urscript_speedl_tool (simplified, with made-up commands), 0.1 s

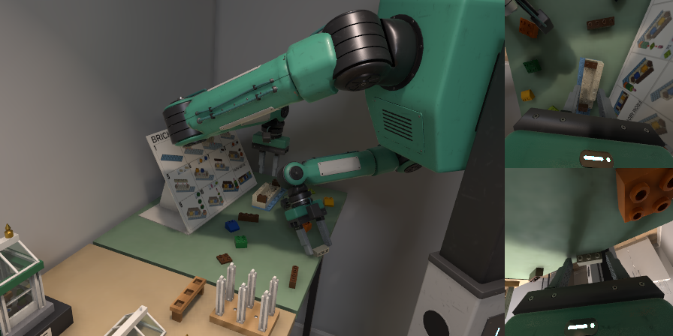R 225 590 897, 40 78 -48, 78 -1 62, 66. L 87 486 1163, 0 100 0, -92 0 40, 34. Base. Camera 608, 3 38 92, 100 -7 0

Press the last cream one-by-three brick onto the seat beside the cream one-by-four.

right: speedl(in_tool([0.003, 0.002, -0.001, 0.00, 0.00, 0.00]), a=5)
right: rq_move(170)
left: speedl(in_tool([-0.005, 0.001, 0.002, 0.00, 0.00, 0.00]), a=5)
left: rq_move(177)
set_base([0.000, 0.000, 0.00])
